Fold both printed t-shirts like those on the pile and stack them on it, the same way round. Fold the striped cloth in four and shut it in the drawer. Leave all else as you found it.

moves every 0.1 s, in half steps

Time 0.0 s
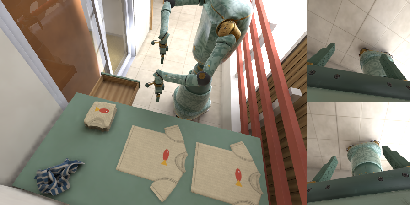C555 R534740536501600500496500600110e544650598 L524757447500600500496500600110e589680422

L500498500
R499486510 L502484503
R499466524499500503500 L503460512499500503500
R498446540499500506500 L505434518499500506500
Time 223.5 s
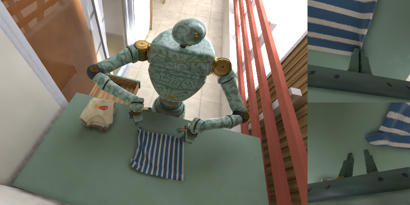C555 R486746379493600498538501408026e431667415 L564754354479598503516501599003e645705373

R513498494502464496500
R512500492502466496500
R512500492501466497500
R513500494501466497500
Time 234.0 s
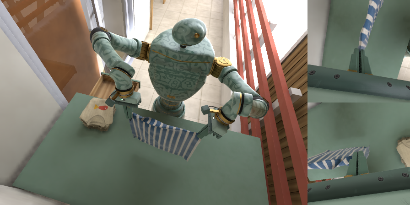C555 R485661340507596473406516530002e449616419 L561661320461591487525524594003e633653355

hold
hold
hold
hold
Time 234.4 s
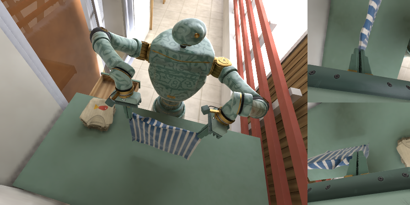C555 R485661340507596473406516530002e449616419 L561661320461591487525524594003e633653355

hold
hold
hold
hold
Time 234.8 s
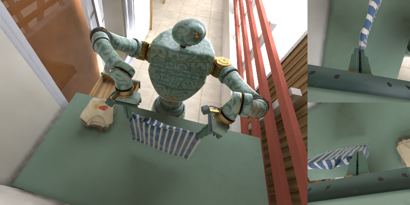C555 R485661340507596473406516530002e449616419 L561661320461591487525524594003e633653355

hold
hold
hold
hold
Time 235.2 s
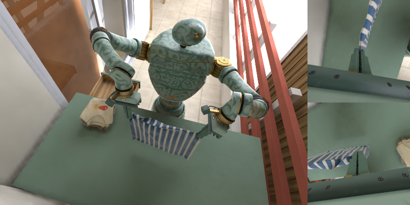C555 R485661340507596473406516530002e449616419 L561661320461591487525524594003e633653355

hold
hold
hold
hold
hold
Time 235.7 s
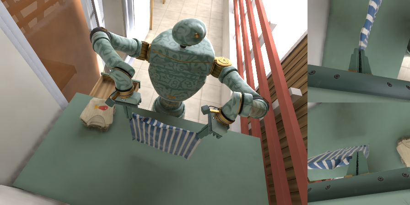C555 R485661340507596473406516530002e449616419 L561661320461591487525524594003e633653355

hold
R500500500504506499500 L500500500501500494500
R499502498509510499500e509506484 L502502499503500491500
R497504499513514498500e509512477 L503502498506498487500
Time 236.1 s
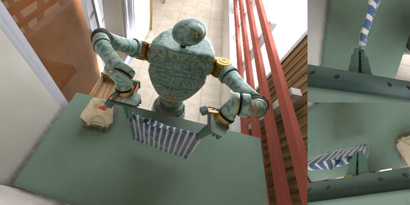C555 R485661339507597476407515534002e450616417 L561661319464593488526522594003e632652355

R496504501517518496500e512512475 L501502497506498484500
R497502499518520498500e516512473 L501502497505498482500
R497502499518520498500 L503504498505496482500
R497504499518520498500e518512473 L503502498505496482500
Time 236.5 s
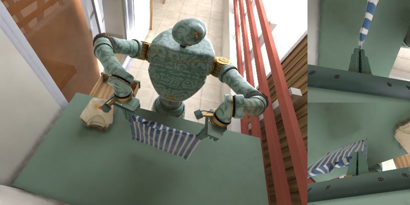C555 R484662339507599490414511550002e453618412 L561662318478597492526513596003e628646355

R497502499516520499500e514520474 L503502498505498482500
R497502499513516498500e510522475 L502502499504498485500
R497502499511512498500e505520482 L503500501505498489500
L501498502
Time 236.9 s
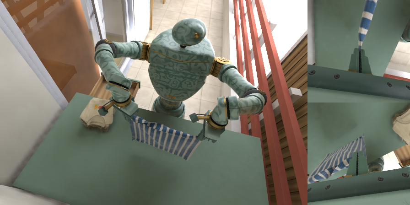C555 R483663339507600498420507560002e455623406 L562662318488599496525507596003e623641355

L501500502501500497500
hold
R499498503
hold
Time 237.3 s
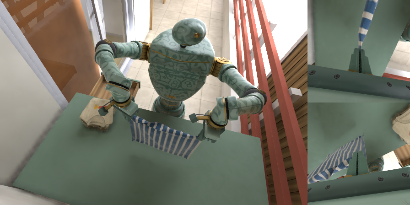C555 R484663339507600498420507560002e455623406 L562662318488599496526507596003e623640356

hold
hold
hold
hold
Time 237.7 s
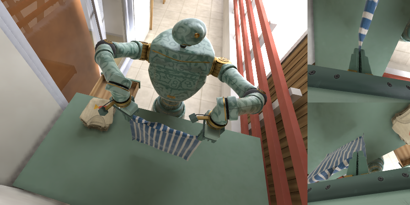C555 R484663339507600498420507560002e455623406 L562662318488599496526507596003e623640355

hold
hold
R500512507498498501500 L503510508499500503500
R503526515497496502500 L504524514499500506500
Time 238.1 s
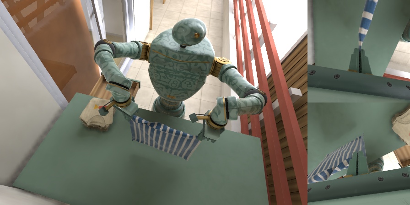C555 R483664339507600498420507559002e454623407 L562663319488599495526508596003e624641355

R505536523496496501500 L506538520499500506500
R506542527496496501500 L509542528499502506500
R508544533496498501500 L510544534
R510542537496500501500 L512542536498500501500
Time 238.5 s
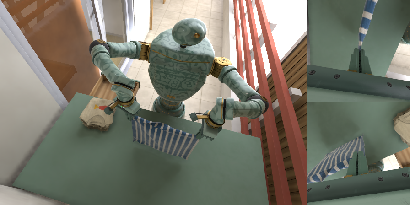C555 R485673345506600495418508557002e447626411 L563672324484599494526510596003e631651355

R508540538 L511540538
R508538538498500501500 L511540538
R511540538498500501500 L510542537500500500500
R511540538497500499500 L510540537498500501500
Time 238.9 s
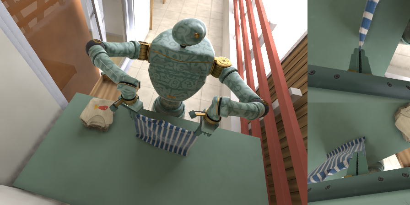C555 R487683354505600492418509557002e441629415 L566683333483598493525511596003e637659356

R508540538497500499500 L511540538
R508540538 L509540539498500501500
R511540538498500501500 L511540538
R511540538 L510540537499500498500
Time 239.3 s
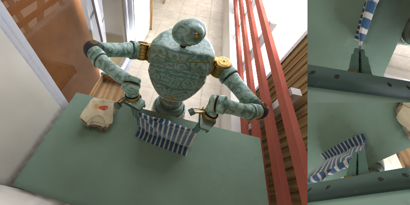C555 R489692362505599490418510557002e436633418 L568692341483598491525513596003e642666358

R511540538497500499500 L510540537499500498500e516536509
R511540538 L508540538
R509540539 L511540538
R511540538 L512540540
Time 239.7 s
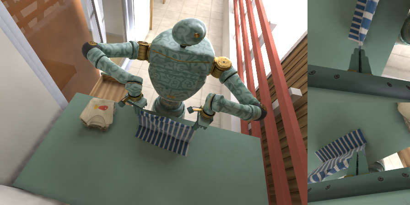C555 R491700369505599489418510557002e433636421 L570699348483598490525514596003e646673360

R511540538 L510542541503500501500
R509538539503500501500 L511540538504500499500
R509540539 L511540538
R511540538 L511540538
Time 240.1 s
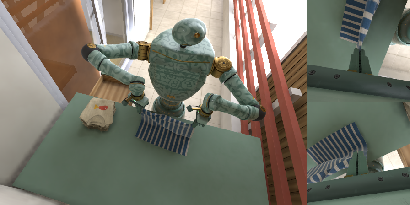C555 R494710378505599490418509557002e431640421 L572710357483598492525512596003e649680363

R511540538502500499500 L509540539503500498500
R509540539 L509540539
R509540539502500499500 L509542539503500501500
R509538532 L510540534503500501500
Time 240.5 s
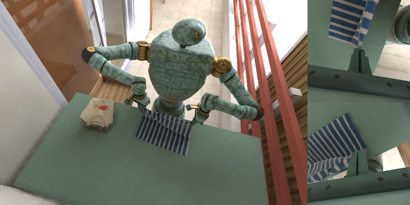C555 R496719386505599491418509557002e430644421 L574719365484598494525510596003e652685366

R504530507496500501500 L504530507
R495520477489500502500 L495518477
R487506456486500504500 L487506456
R487498451486500504500 L486498449
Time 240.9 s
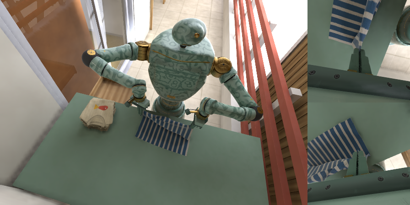C555 R494722381503599484418512556002e430647419 L573722360484599495525509596003e652687367

R489494457488500503500 L489496457497500499500
R492496469491500501500 L493496471
R495498484 L496496486
R498498497 L499498496498500501500
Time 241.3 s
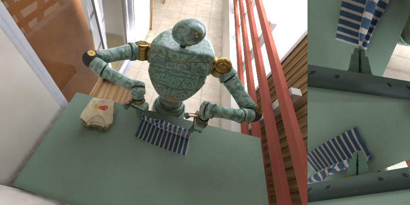C555 R493722375502598479418514555002e430648419 L572722354484599494525510596003e650686365

hold
hold
hold
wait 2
R504494509504498499500 L502494506504500499500
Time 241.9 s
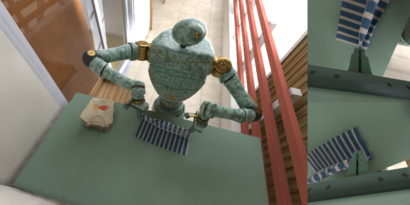C555 R493722375502598479418514555002e430648419 L572722354484598493525511596003e650687366

R506490520513496498500 L504488514508500497500
R510484529519494497500 L506482520512502497500
R512480536523494495500 L507480524514500496500
R511480538523492495500 L508480526514500496500
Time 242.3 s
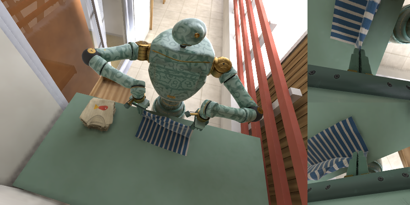C555 R495718382506600493416509553002e431645419 L573718359486599502526501597003e650685365

R511482538523492495500 L509482528517500496500
R512486540523490495500 L511490531517500496500
R510490541523486495500 L512498536514500496500
R510498541520484494500 L512506540514500496500
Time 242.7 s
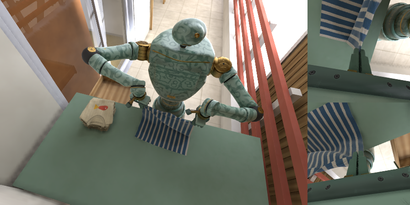C555 R498716390510599510411504546002e431643420 L575717366489599513526490596003e650684365

R509504539517484493500 L510514541516500495500
R509510535514484493500 L510520541514500496500
R508514531513484494500 L509526539511500498500
R508516526513484494500 L509528535509500499500
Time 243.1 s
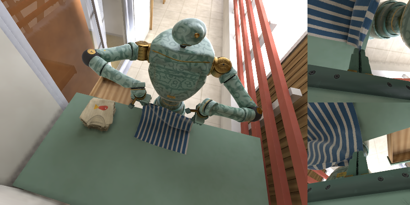C555 R499718397513597521407505537002e430646419 L577721373491597522525481595003e651688367

R505518523510484493500 L509528532508500497500
R505516518508488494500 L507524524506500498500
R502512513505492497500 L503518519504500499500
R502506506502494499500 L502508511
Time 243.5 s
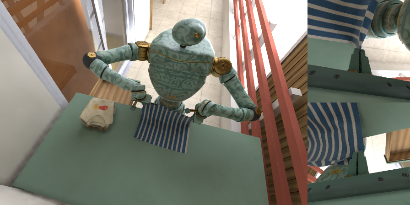C555 R500721401515595528404507528002e430650418 L578726379492596526525476594003e653691369

L502502503502500499500
hold
hold
hold
hold
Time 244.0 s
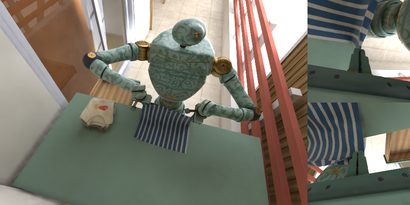C555 R500721401515595528404507528002e430650418 L579726379493596527525476594003e653692369

R496504493 L498496494
R493508486 L496494486
R489510476 L492494477
R487510470 L492494469
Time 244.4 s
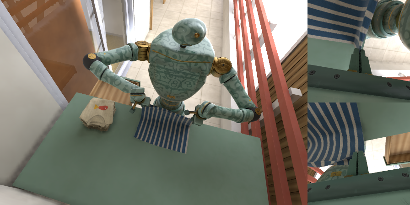C555 R499723397515595528404507528002e431651417 L577725375493596527525476594003e651691368

R490506466498504501500 L492494467
R491504465497506502500 L491496465497500499500
R488502464496508505500 L491498465
R488500464496508505500 L490498463498500501500
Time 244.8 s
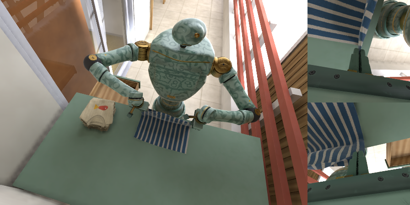C555 R497724390514595526405506532002e432651415 L576725368493596526525476594003e649689366

R491502465495506503500 L490500463498500501500
R491504465497506502500 L491504465
R490508466497506502500 L491508465497500499500
R490512466497506502500 L491512465
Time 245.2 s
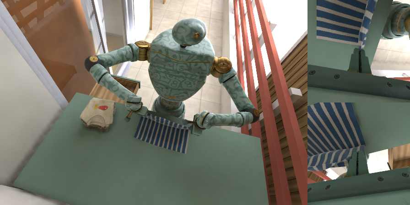C555 R495725382514596524407505536002e433652413 L573726360493596525525477594003e646688364

R491516468497506502500 L492516469498500501500
R492518469495506503500 L492518469
R493518471495506503500 L493520471498500501500
R493520471497506502500 L493520471496500501500
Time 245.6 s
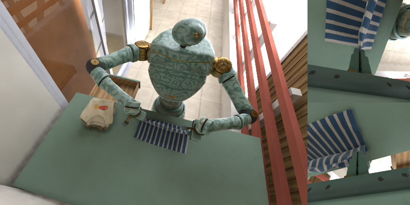C555 R493730374513597520409504541002e435654411 L571730353492597524525478594003e644688363

R493522471497506502500 L493522471
R494524473497508502500 L492526474
R492526474497508502500 L495528477
R493528476497508502500 L494528480
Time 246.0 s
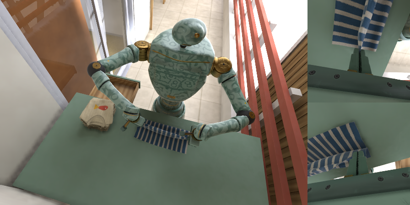C555 R491736368512598518411503546002e437657408 L570736347492597524525479594003e641690362

R495528477498508504500 L494528480
R494528480498506504500 L494528480
R496522483498506501500 L497524485
R498516489498504501500 L498516489
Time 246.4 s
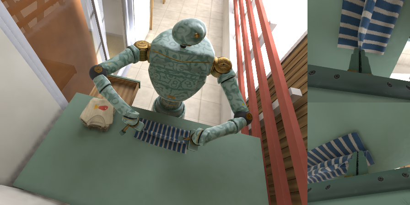C555 R490741365512598516413502550002e438661406 L569741343492597523525479594003e638692362

R499508496498502501500 L499508496
hold
hold
hold
hold
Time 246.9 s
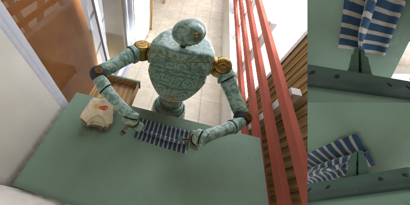C555 R490742364511598515414502550002e439661406 L569743343492597523525479595003e638693362

R499502498502500499500 L498502497504500499500
R498506494504500499500 L497506492506500498500
R496510491506500498500 L497510488511500498500
R498512489506500498500 L497512485512500497500
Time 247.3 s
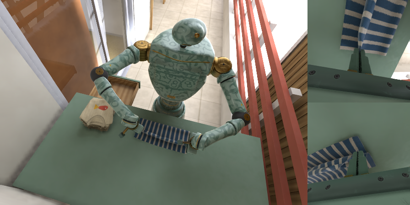C555 R489744362512597519414501551002e440663404 L568744340493595529525473593003e635693361

R497514488506500498500 L497514485512500497500
R497514488506500498500 L496514486512500497500
R497514488508500497500 L496514486512500497500
R498514489509500499500 L496512486514500496500
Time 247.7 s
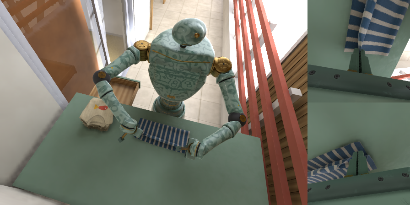C555 R489747360514596523414500550002e443666402 L567747338495593537524465590003e629692359

R498514489509500499500 L496514486514500496500
R496514491511500498500 L496512486514500496500
R497510492509500499500 L498510489509500496500
R499508496506500498500 L500506493508500497500
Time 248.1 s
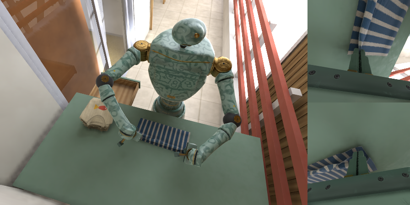C555 R488750357515594531414498550002e447669399 L566750334498588547523455586003e621691357

hold
R500500500 L500500500
hold
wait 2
R498500497
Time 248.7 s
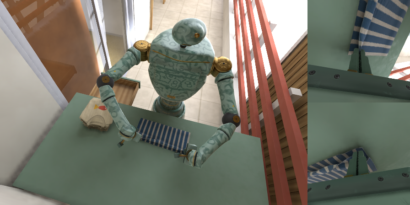C555 R488750357516594531414498551002e448670398 L566751334499588548523453585003e619691357

R497502492
R498504489 L500500500
R498504489
hold
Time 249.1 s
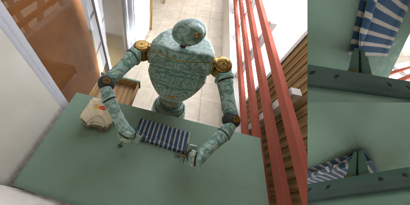C555 R487751355516594531414498551002e449671397 L566751334499588548523453585003e619691357

hold
hold
R500498500500500500523 L500498500500500500522
R499496498 L500496500
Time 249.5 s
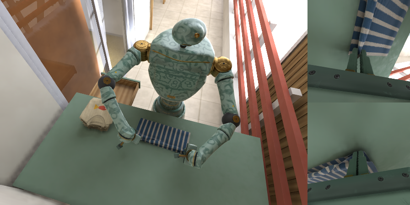C555 R487751355516594531414498551002e449671397 L566751334499588548523453585008e619691357

R498494497 L498492497
R497492492 L498490494
R497488488 L497490488
R496484483 L496486483
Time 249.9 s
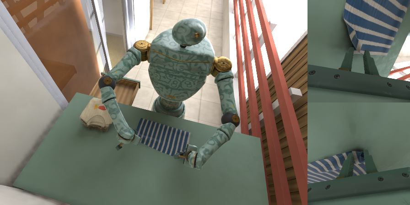C555 R487749352516594531414498551025e450670396 L566749332499588548523453585025e618689356

R495474482 L495474482
R496468483 L495466484
R499476491 L496476491
L501492497
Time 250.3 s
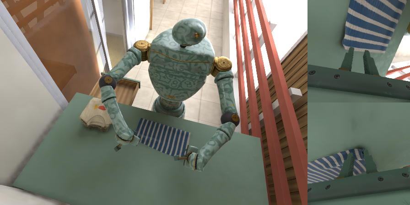C555 R486744349516594531414498551025e452668395 L565744329498588548523453585025e615686355

R500498500
hold
hold
R507490507497498502522 L494490502497506502522
R515482512493496504500 L488482503493514507500
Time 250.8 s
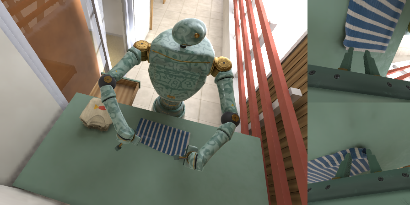C555 R487744350515594531413498550036e451667396 L564743329499588548525454585027e615685354

R522472514489496505500 L483472504491522511500
R527466518487494506500 L481468503487526513500
R529464519487494506500 L479466504487528513500
R530466521487494506500 L477466505487528513500
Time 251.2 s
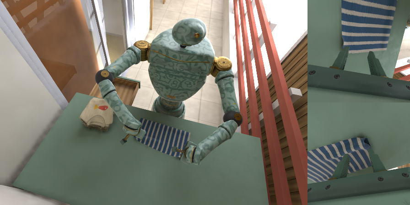C555 R493736354509597522411498546047e448661398 L560736330499592539547466582047e617682354

R530468521487492506500 L473468506487528513500
R532470522489492505500 L469468508487526513500
R533474521491494504500 L472474512489528512500
R535478520491496504500 L473478510489530509500
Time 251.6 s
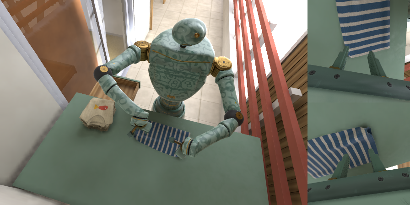C555 R500730358504599513409498542047e447654399 L554730331498595531566478572047e617679353

R536480522492494503500 L475482509493532507500
R536482522494494502500 L476484511494532506500
R536484522494496502500 L477486513494532506500
R537486523494496502500 L474484512494532506500
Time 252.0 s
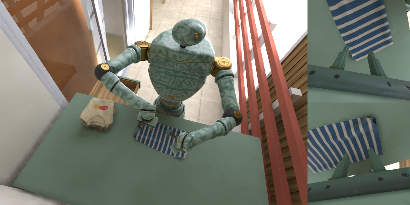C555 R506727362502600509408499539047e449650398 L549727333500596527580484557047e613676352

R537488523494494502500 L474486512494532506500
R539488522494494502500 L473488513493532504500e478494500
R540486524494496502500 L471488514493532504500
R540488524493496500500 L471488514494532506500
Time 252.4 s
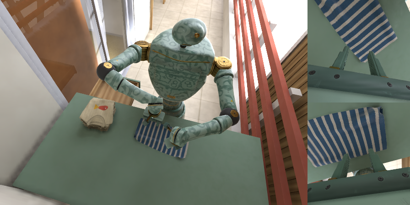C555 R516724367500600503406499535047e453647396 L542724336503598522594490534047e608674352

R539488522493494500500 L471488514494532506500
R539488522494494502500 L473486513494532506500
R537488523494494502500 L473486513494532506500
R538488525494494502500 L471488514493532504500
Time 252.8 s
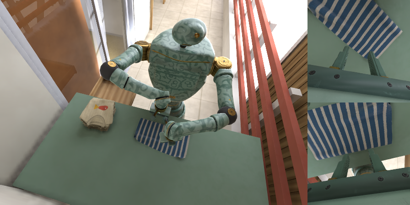C555 R523722372499600499405500531047e459643394 L537722338503598518599494513047e604671352

R539488522494496502500 L471488514493532504500
R539488522494496502500 L471488514494532506500
R540488524493494500500 L471488514494532506500
R539488522493494500500 L473488513494532506500
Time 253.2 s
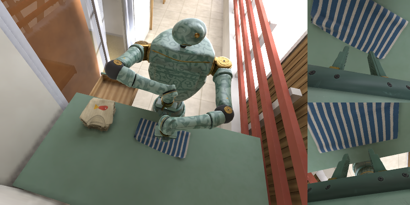C555 R533719377498600493404500527047e466639392 L530719341503599512599499486047e599668352

R531490518494496502500 L476488511496526505500
R522492514 L484492508497518502500
R513496508 L492496506498510501500
L497498502
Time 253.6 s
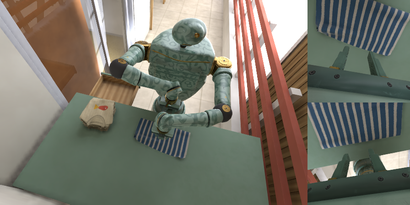C555 R537718379497600491403500526047e471636391 L527718343503599510596500474047e596667353

hold
hold
R488500496498490501500 L509500496500490500493
R474502493498480501500 L519504492500480500500
R463506491500472500500 L526506488500472500493
